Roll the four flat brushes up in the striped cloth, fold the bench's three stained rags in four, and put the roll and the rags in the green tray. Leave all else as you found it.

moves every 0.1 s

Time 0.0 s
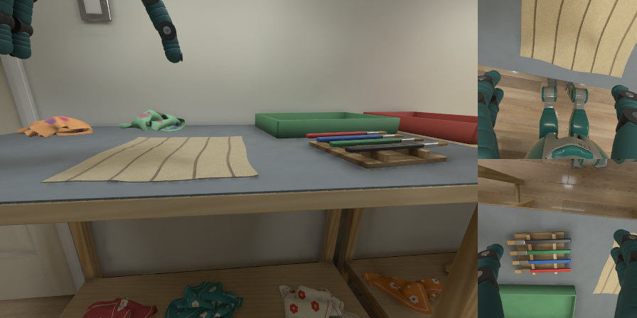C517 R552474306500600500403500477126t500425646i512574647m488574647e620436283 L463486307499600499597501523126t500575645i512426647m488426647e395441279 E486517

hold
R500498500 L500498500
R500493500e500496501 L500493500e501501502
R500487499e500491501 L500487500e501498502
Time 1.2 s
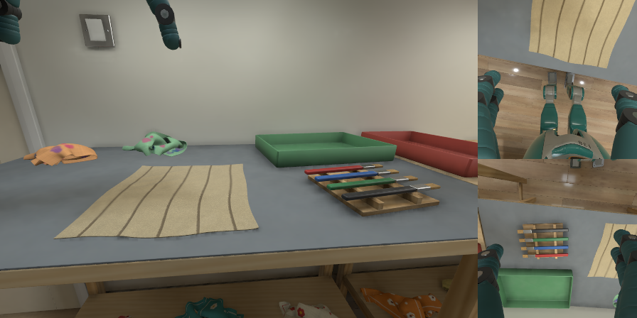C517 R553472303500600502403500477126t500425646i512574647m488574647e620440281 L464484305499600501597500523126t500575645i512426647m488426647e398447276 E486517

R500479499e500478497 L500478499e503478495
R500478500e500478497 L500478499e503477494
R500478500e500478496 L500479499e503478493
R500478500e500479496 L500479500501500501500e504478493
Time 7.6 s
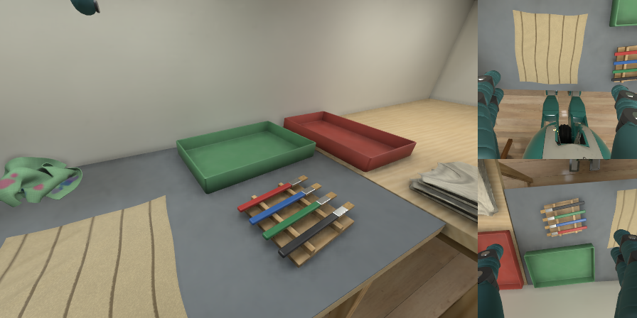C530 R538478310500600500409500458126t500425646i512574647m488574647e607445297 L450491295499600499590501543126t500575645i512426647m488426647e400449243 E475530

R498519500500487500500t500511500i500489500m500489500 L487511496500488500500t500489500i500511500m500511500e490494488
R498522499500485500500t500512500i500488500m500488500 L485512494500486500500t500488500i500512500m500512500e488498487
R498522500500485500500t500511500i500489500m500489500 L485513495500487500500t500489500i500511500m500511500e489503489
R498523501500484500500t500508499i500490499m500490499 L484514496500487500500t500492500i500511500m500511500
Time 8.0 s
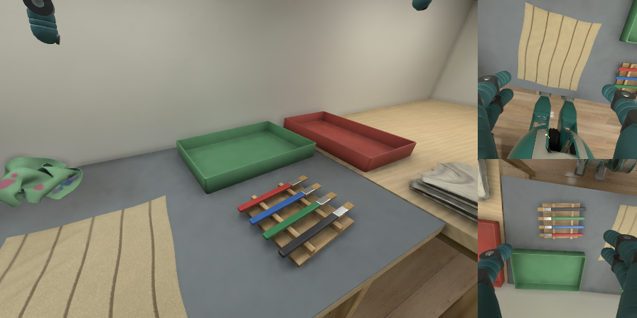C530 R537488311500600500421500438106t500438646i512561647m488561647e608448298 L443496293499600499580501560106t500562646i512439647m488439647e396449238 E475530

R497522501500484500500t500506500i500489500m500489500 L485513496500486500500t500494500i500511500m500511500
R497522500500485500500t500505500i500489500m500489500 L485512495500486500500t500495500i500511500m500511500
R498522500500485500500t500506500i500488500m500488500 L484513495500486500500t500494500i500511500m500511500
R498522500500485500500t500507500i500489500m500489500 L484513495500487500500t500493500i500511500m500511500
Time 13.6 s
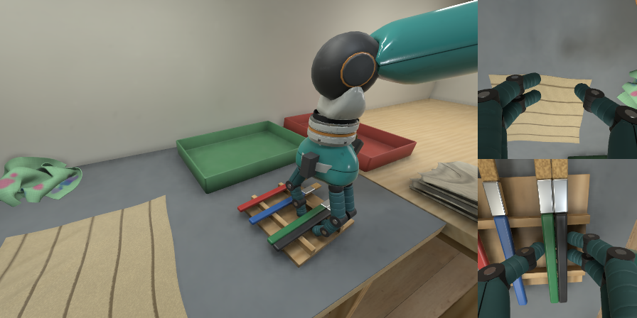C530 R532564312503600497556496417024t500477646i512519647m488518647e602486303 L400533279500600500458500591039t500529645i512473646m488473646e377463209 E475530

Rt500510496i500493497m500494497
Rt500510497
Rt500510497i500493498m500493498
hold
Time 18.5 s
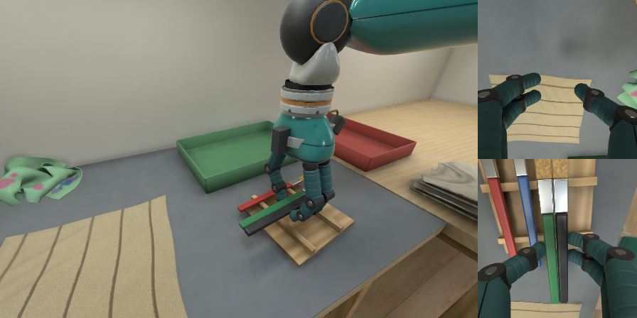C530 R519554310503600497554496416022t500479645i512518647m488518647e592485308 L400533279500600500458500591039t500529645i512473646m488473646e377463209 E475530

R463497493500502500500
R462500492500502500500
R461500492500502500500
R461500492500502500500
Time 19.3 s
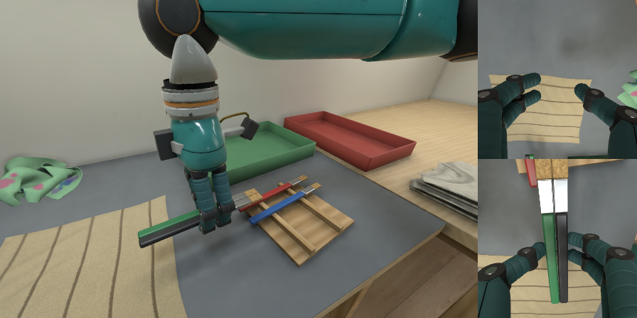C530 R486553304503600496549495413022t500479645i512518647m488518647e559491312 L400533279500600500458500591039t500529645i512473646m488473646e377463209 E475530

R461500492500502500500
R462500492501503500500
R462499492501503501500
R461499492500502501500
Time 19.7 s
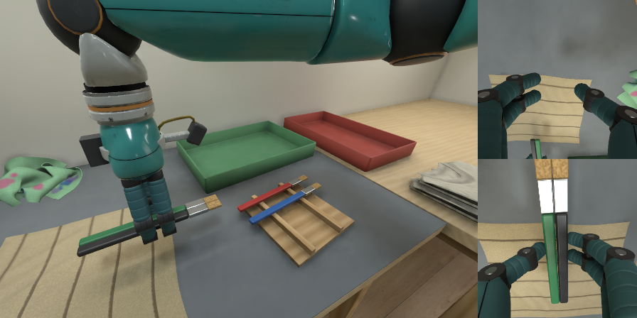C530 R469553300503600496545495411022t500479645i512518647m488518647e542492309 L400533279500600500458500591039t500529645i512473646m488473646e377463209 E475530

R461500492500502501500
R461500492i500492497
R462501493501502500500
R467506494
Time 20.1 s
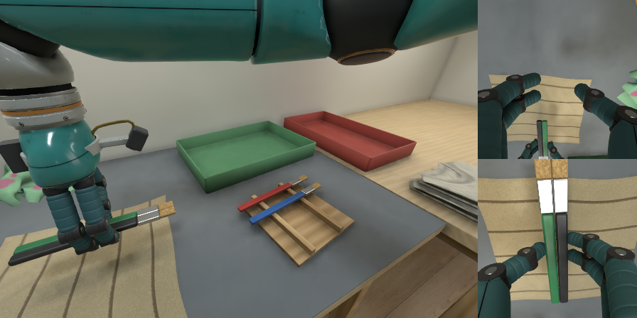C530 R452553297503600496543495410022t500479645i512518647m488518647e525491302 L400533279500600500458500591039t500529645i512473646m488473646e377463209 E475530

R473511496
R475513497500500501500
R477514497
R486512498
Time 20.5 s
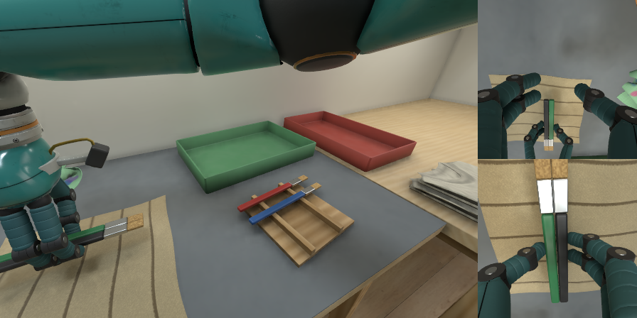C530 R440559295503600496543495410022t500479645i512518647m488518647e513492294 L400533279500600500458500591039t500529645i512473646m488473646e377463209 E475530

R496509500
R500509501
R500509500
R500509500
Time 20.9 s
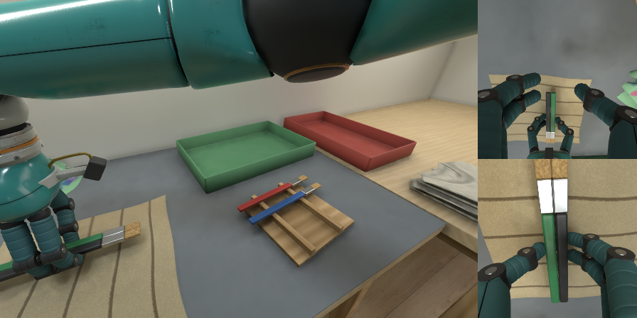C530 R439563295502600496543495410022t500479645i512518647m488518647e512494292 L400533279500600500458500591039t500529645i512473646m488473646e377463209 E475530

R500508500
hold
R500501500
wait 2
Rm500492497 E504502
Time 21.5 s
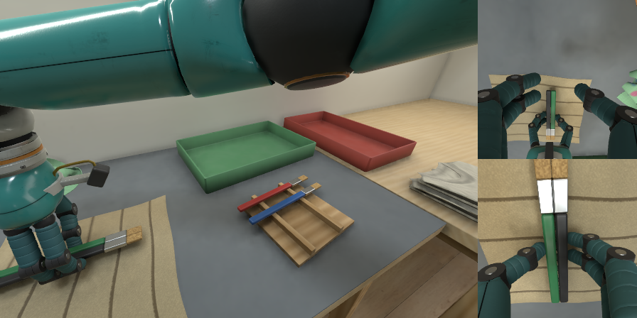C530 R439565295502600496543496410022t500479645i512518647m488518647e512495292 L400533279500600500458500591039t500529645i512473646m488473646e377463209 E475530

E524514
E553532
Ri500493498m500493498 E579547
E587552
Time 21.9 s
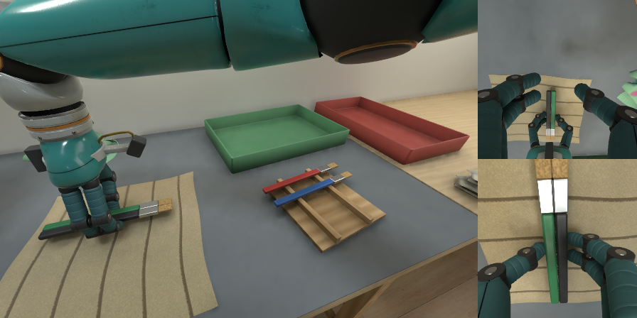C536 R452563306501600496526496403022t500479645i512518647m488518647e523493289 L410530297500600500475500597039t500529645i512473646m488473646e375461232 E485536

E573544
hold
hold
hold
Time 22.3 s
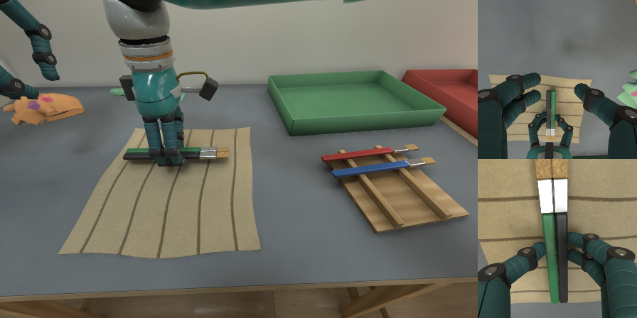C545 R472560316500600496501496400022t500479645i512518647m488518647e537490283 L430527318500600500500500600039t500529645i512473646m488473646e380458264 E499545

hold
hold
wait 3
R500501500
R500503500
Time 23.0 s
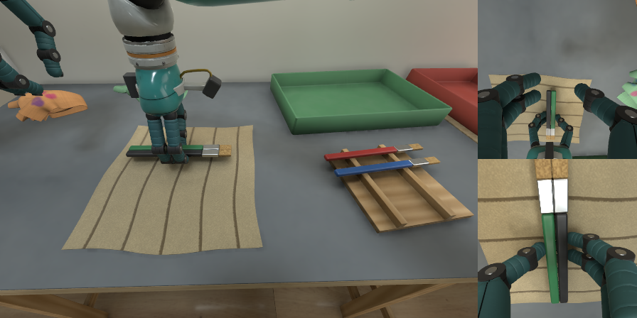C545 R473560317500600496501496400022t500479645i512518647m488518647e537490283 L431527319500600500501500600039t500529645i512473646m488473646e380458265 E500545

R500504500
R500504500
hold
hold
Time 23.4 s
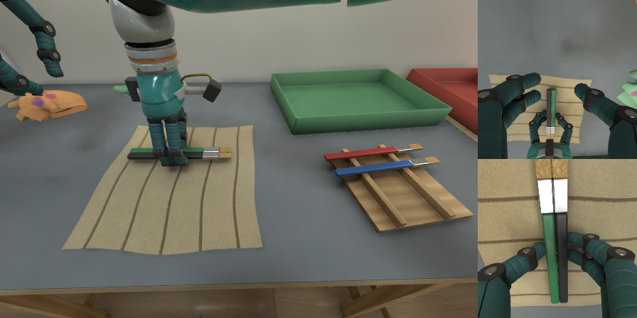C545 R473561317500600496501496400022t500479645i512518647m488518647e537490283 L431527319500600500501500600039t500529645i512473646m488473646e380458265 E500545

hold
Rt500505499i500496499m500495499
Rt500501500i500499500m500499500
Rt500499500i500501500m500501500
Rt500498500i500503500m500503500
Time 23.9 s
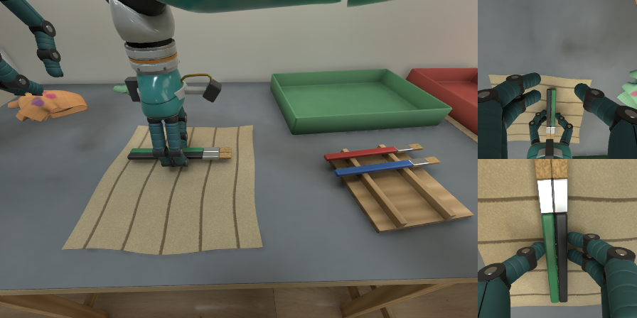C545 R473561317500600496501496400025t500477646i512519647m488519647e537490283 L431527319500600500501500600039t500529645i512473646m488473646e380458265 E500545

Rt500497500i500504500m500504500
Rt500496500i500504500m500504500
Rt500498500i500504500m500504500
hold
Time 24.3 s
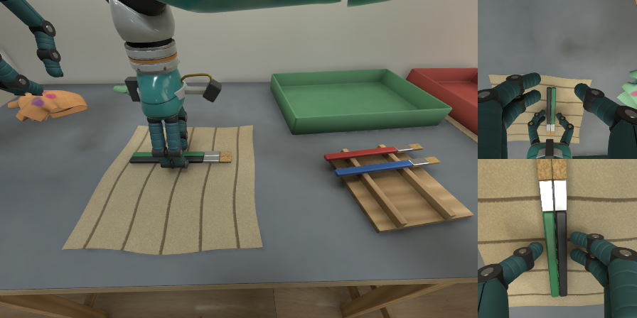C545 R473561317500600496501496400033t500474646i512524647m488524647e537490283 L431527319500600500501500600039t500529645i512473646m488473646e380458265 E500545

hold
hold
R500498500t500498500i500503500m500503500
R500495500
R500492500
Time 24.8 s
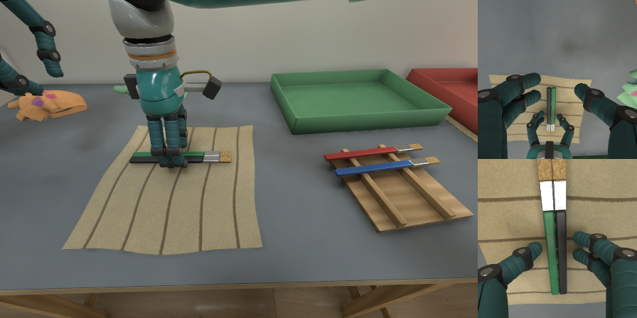C545 R473560317500600496501496400037t500473646i512527647m488527647e537490283 L431527319500600500501500600039t500529645i512473646m488473646e380458265 E500545

R500491500m500501499
R499490500e502492503
R499490499e502492503
R500492500e502495501
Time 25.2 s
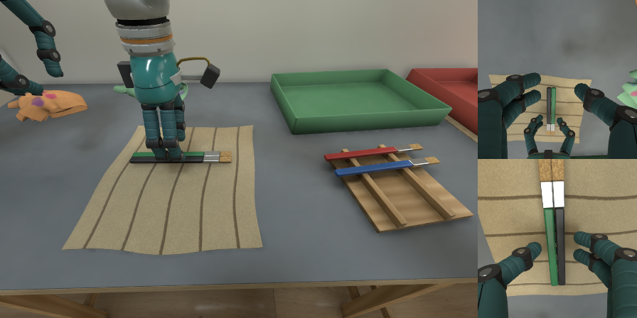C545 R473556316500600496501496400038t500472646i512527647m488527646e538487284 L431527319500600500501500600039t500529645i512473646m488473646e380458265 E500545

hold
hold
hold
hold
R511493498t500494499i500506499m500506500
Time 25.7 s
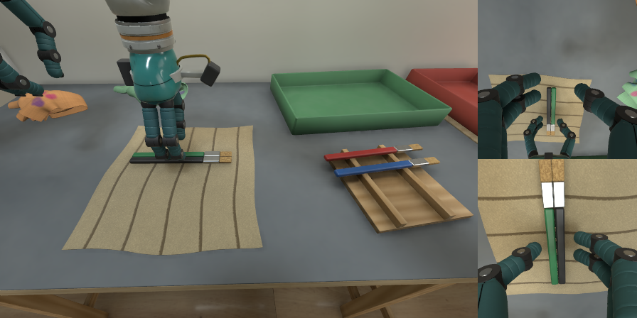C545 R473555317500600496501496400038t500472646i512527647m488527646e538487284 L431528319500600500501500600039t500529645i512473646m488473646e380458265 E500545

R523485496t500490499i500510499m500510500
R528483496
R528485496t500494500
R533491496499499500500i500502500
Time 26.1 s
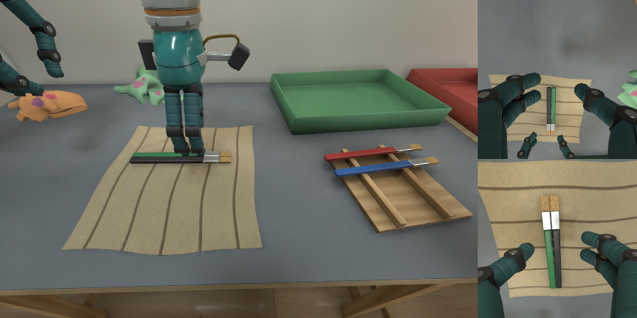C545 R484549315500600496501496400056t500463645i512536646m488536646e552486287 L431527319500600500501500600039t500529645i512473646m488473646e380458265 E500545

R539497497499498500500
R543500497500497500500
R544500497500497500500
R543500497499497499500
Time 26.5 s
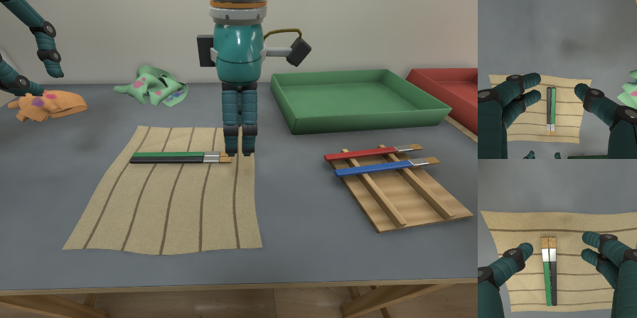C545 R502548314500600496504496400058t500462645i512537646m488537646e571486286 L431527319500600500501500600039t500529645i512473646m488473646e380458264 E500545

R543500498499497499500
R543500498500497500500e539494491
R543500497500497500500
R543500497499497500500
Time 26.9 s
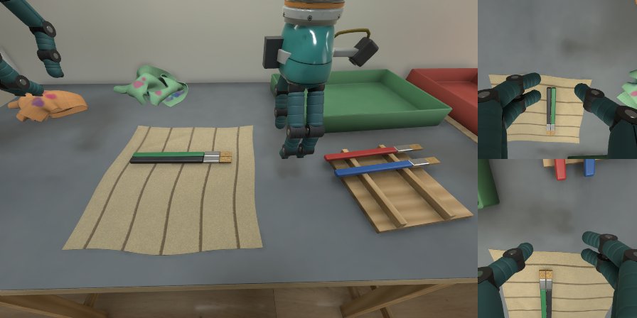C545 R521548312500600496509496400058t500462645i512537646m488537646e588484282 L431527319501600500501500600039t500529645i512473646m488473646e380458264 E500545

R543500497499497500500
R543501498500497500500
R543500498500497500500
R543500497500497499500
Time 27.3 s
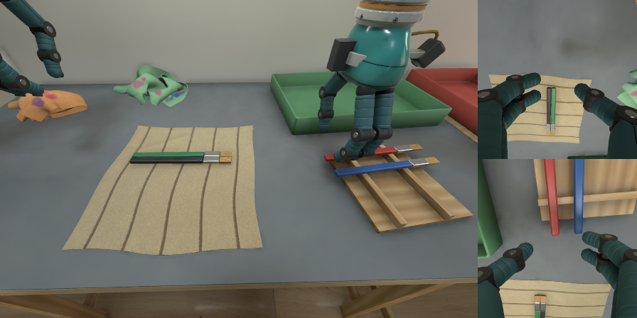C545 R540548311500600496514496401058t500462645i512537646m488537646e603482274 L431528319501600500501500600039t500529645i512473646m488473646e380458265 E500545

R541501497500498499500
R533505499
R526509501
R522511503
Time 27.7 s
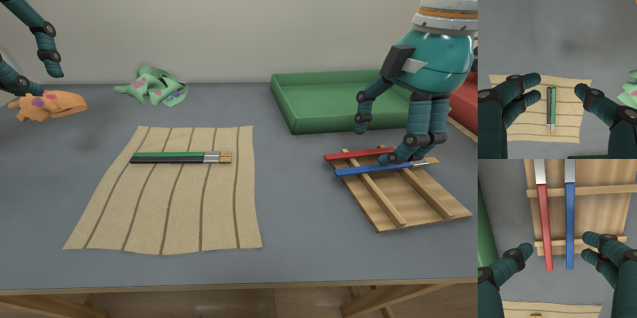C545 R555550311501600496515496401058t500462645i512537646m488537646e613480267 L430528319500600500501500600039t500529645i512473646m488473646e380458265 E500545

R520511503
R512507501500499500500
R504502500
R500500500500500500500
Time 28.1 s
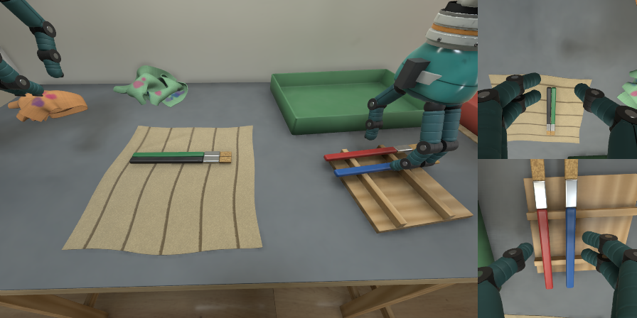C545 R561553311501600496516496401058t500462645i512537646m488537646e615481265 L431527319500600500501500600039t500529645i512473646m488473646e380458265 E500545

hold
hold
R500504500
R500508500
R500510499
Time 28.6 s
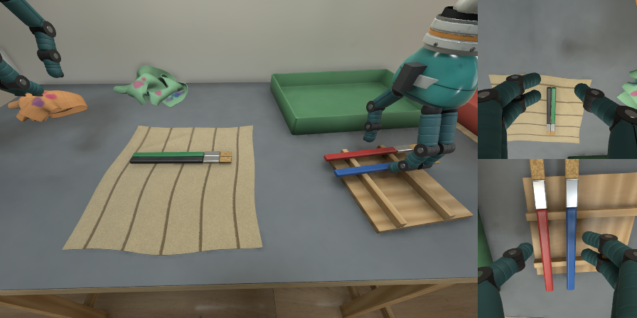C545 R561555311501600496516496401058t500462645i512537646m488537646e615482265 L431528319500600500501500600039t500529645i512473646m488473646e380458265 E500545

R500509499
R500509500
R500508500
R500505500
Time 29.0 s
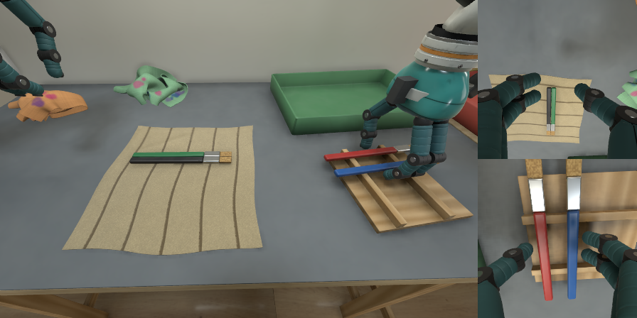C545 R561558311501600496516496401058t500462645i512537646m488537646e614483265 L431528319500600500501500600039t500529645i512473646m488473646e380458265 E500545

hold
hold
Rt500504500i500496500m500496500
Rt500505500i500495500m500495500
hold
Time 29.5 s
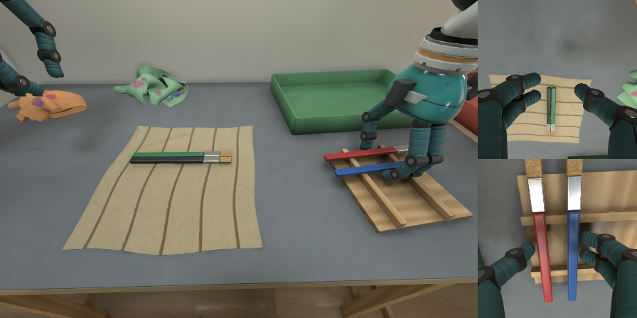C545 R561559311501600496516496401051t500465645i512534646m488534646e614484265 L431528319500600500501500600039t500529645i512473646m488473646e380458265 E500545

Rt500505500i500495500m500495500
Rt500505500i500495500m500495500
Rt500505500i500495500
Rt500505500i500495500m500495500
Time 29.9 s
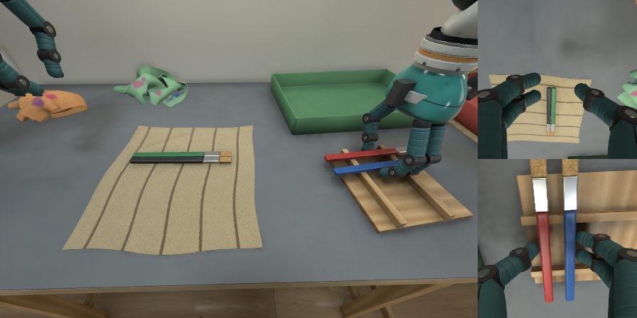C545 R561559311501600496516496401041t500471645i512529646m488529646e614484265 L431528319500600500501500600039t500529645i512473646m488473646e380458265 E500545

Rt500505500i500495500m500495500
Rt500505500i500495500
Rt500505500i500495500m500496500
Rt500505500i500495500m500496500
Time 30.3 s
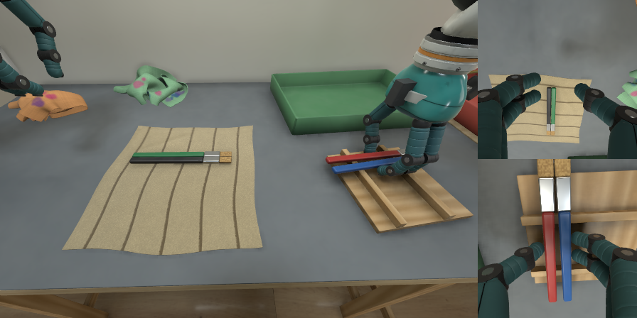C545 R561559311501600496516496401030t500476645i512523646m488524646e614484265 L431528319500600500501500600039t500529645i512473646m488473646e380458265 E500545

Rt500505500i500495500m500496500
Rt500505500i500495500m500496500
Rt500505500i500495500m500496500
Rt500499500i500501500m500499500
Rt500503499i500497499m500498500
Rt500507497i500495498m500496498
Rt500510497i500493498m500494498
Rt500509497i500493498
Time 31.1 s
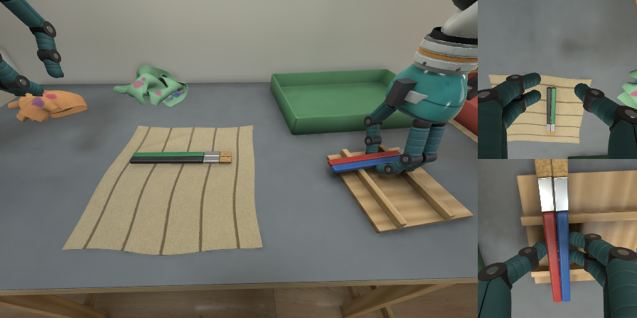C545 R561559311501600496516496401022t500481645i512520647m488520646e614484265 L431528319500600500501500600039t500529645i512473646m488473646e380458265 E500545

Ri500493498
Rm500494498
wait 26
Ri500492498
hold
hold
Ri500493498
hold
hold
hold
R499496500
R499491500
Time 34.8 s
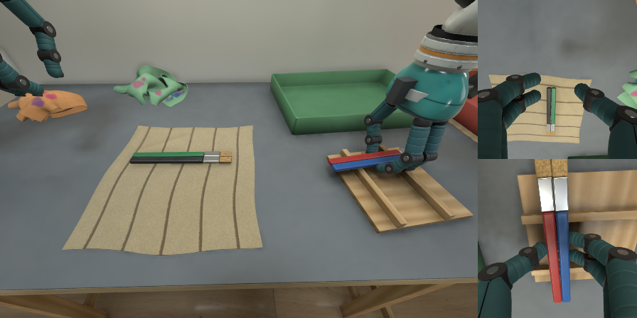C545 R560558311501600496516496401022t500481645i512520647m488520646e614483265 L431528319500600500501500600039t500529645i512473646m488473646e380458265 E500545

R499488500
R497488500
R488488501500501500500
R478487502
